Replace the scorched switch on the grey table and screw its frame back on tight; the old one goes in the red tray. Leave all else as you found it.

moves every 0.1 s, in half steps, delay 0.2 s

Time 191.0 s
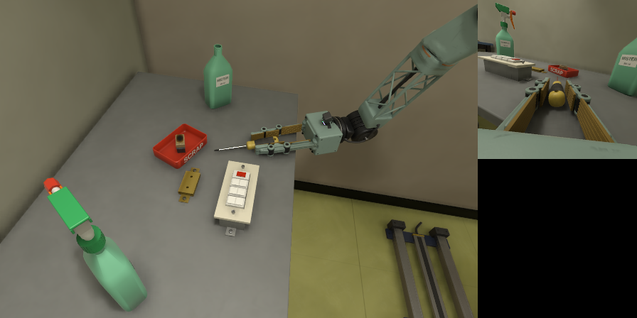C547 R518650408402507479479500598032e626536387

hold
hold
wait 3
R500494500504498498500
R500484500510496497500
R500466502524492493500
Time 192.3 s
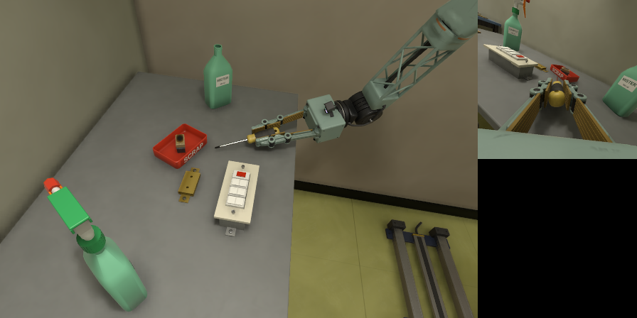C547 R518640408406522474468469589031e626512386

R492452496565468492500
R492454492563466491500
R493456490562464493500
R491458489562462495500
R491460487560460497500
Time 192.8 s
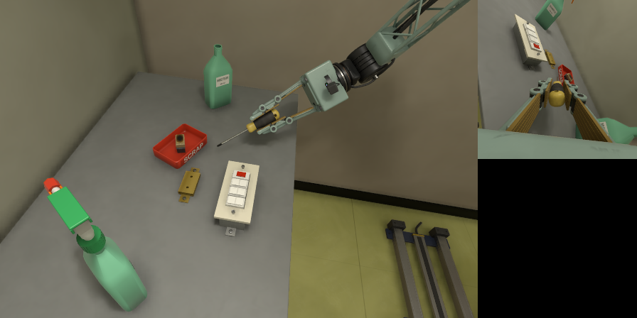C547 R516627407418547469443430543031e624487378

R493462486558458497500
R493464484558456497500
R493466484556454497500
R493468484554454499500
R493470484552452499500
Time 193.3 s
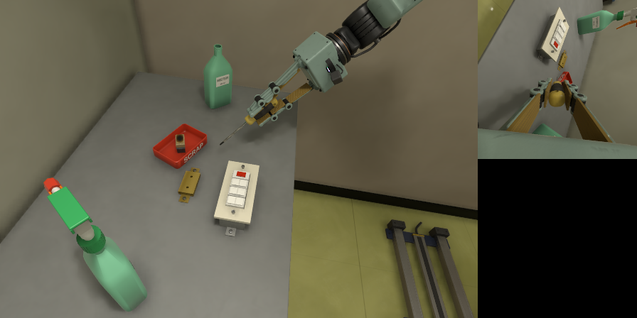C547 R514617403430566472439425476031e620469367

R495472484550450501500
R495474482550448501500
R495474484548446501500
R495474482546444499500
R495476482544444498500
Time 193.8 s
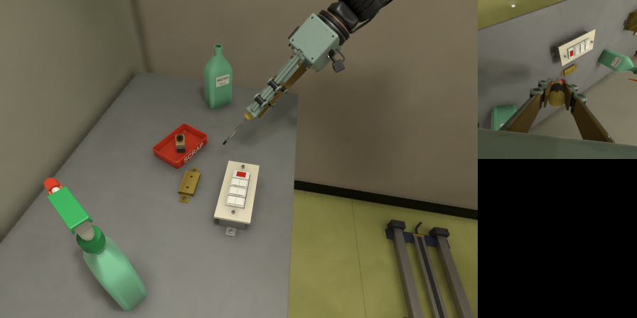C547 R513609399442578477465450421031e617458357

R497478484542442500500
R497478484540442500500
R497478482538440500500
R495480482538438500500
R495480484536438500500
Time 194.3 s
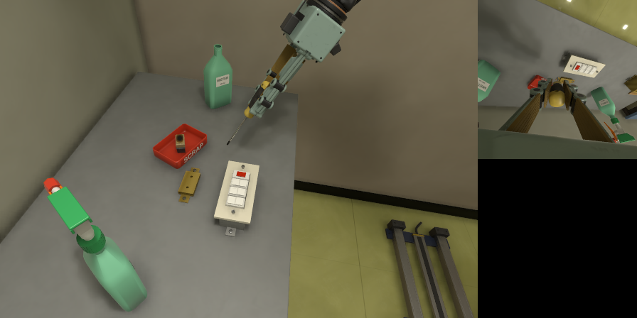C547 R512603394453586481516488402031e614450348

R497482484534438500500
R497484482532438498500
R495484482530436498500
R493482482528436496500
R493484482526434495500
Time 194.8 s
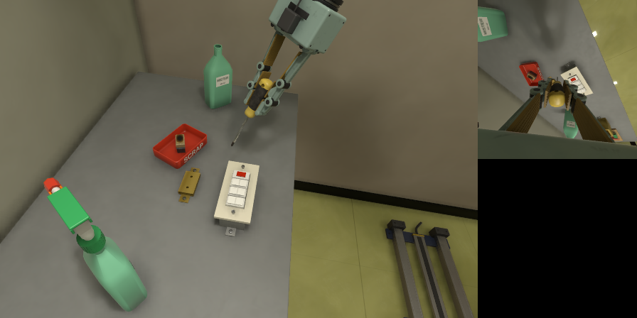C547 R511598389463592485569517429031e611446341

R493486480526434495500
R491488481524434495500
R491486479522432493500
R489492477523432491500
R489494475521432489500
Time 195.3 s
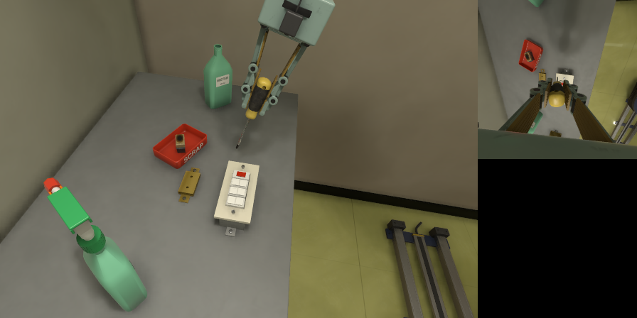C547 R509594384475596489596524489031e606445334

R487498475519432487500
R485500475517434487500
R483506475515436485500
R485510477513440485500
R487512483509456488500
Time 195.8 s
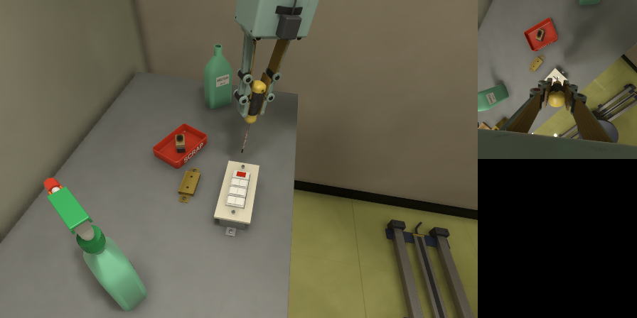C547 R505593378491599495584510553031e597450326

R493506488504472492500
R496502494502486498500
hold
hold
hold
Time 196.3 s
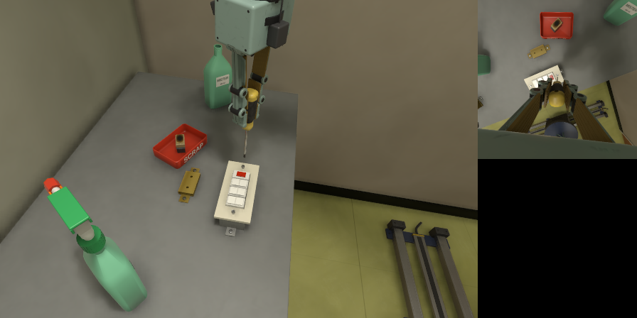C547 R503595374500600499564500577031e592454323

hold
R500500500500500498500
hold
hold
hold
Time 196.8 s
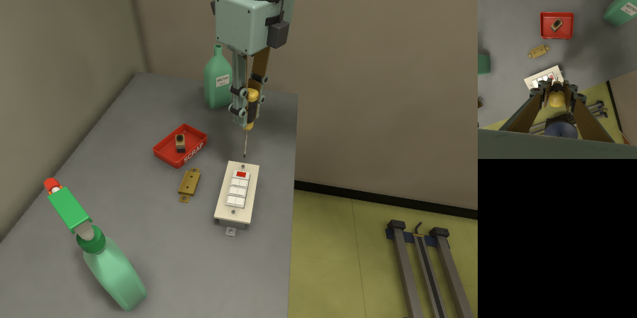C547 R503595375500600499564500577031e592454323

R498508502
R496518502
R496528502500500502500
R498530502
R502524500
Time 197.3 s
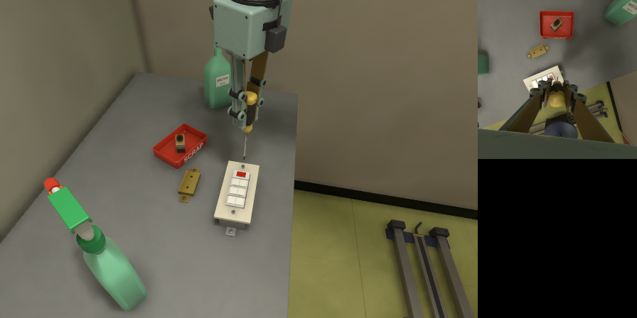C547 R502599375500600499564500577031e591456324

R502518498
R502510498
R502510500
R502508500
R502504500
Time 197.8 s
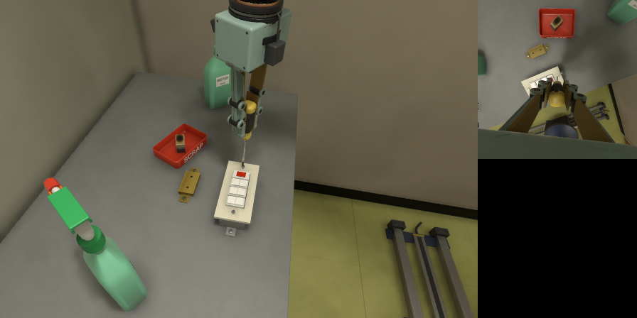C547 R503603375500600499564501577031e591458324

hold
hold
R500502500500516500500
R500504500500536500500
R502506500500556500500
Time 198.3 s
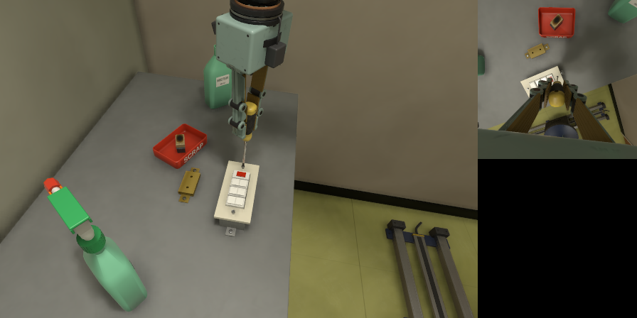C547 R503604375500600499568501574031e591458324

R502506502500570500500
R502504502500578500500
R502504500500580500500
R502504500500578500500
R502504500500578500500
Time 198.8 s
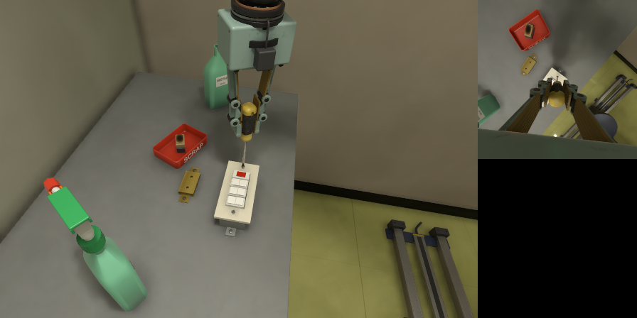C547 R504604375499600500598501518031e591458324

R502504500500578500500
R504504498500578500500
R502504498500580500500
R502504498500580500500
R502504498500580500500
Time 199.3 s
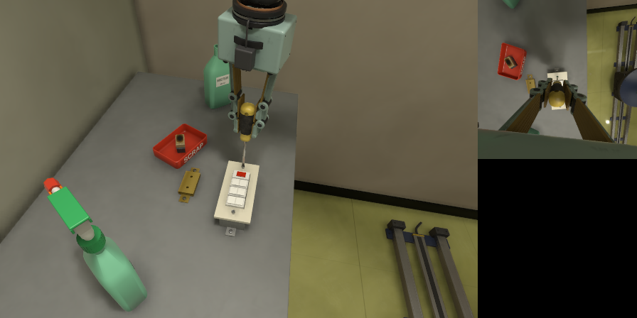C547 R504604375500600500585500448031e591457324

R502504498500578500500
R502504498500578500500
R500504498500578500500
R500504496500578500500
R500504496500578500500
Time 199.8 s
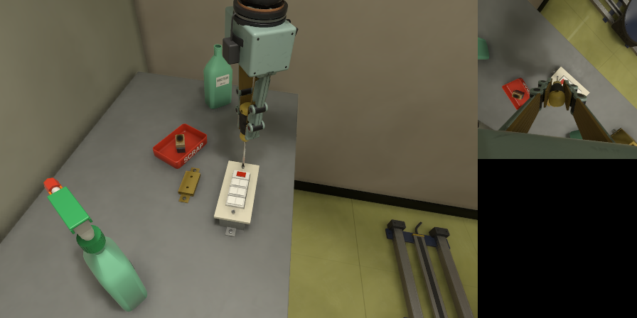C547 R505604374500600500527500404031e591457324

R500504496500580500500
R500504498500580500500
R498504498500580500500
R498504498500578500500
R498504498500578500500
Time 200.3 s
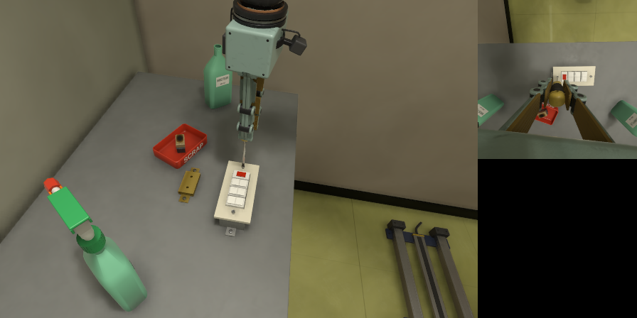C547 R505604373501600500455500411031e591456323

R498504498500580500500
R498504498500580500500
R496504498500578500500
R496504500500580500500
R496504500500580500500
